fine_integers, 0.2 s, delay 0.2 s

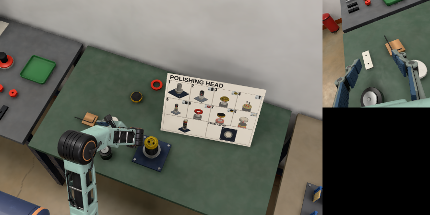R 474 137 108, 23 74 -63, 96 -30 0, 80. Base. Camera -153 -289 1614, 47 10 -88, 20 -98 0
47448,13659,10780,-19738,-14537,-9387,8045,0,0,0

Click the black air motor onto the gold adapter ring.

41918,6888,13148,-21439,-14483,-8435,8045,2,-1,0
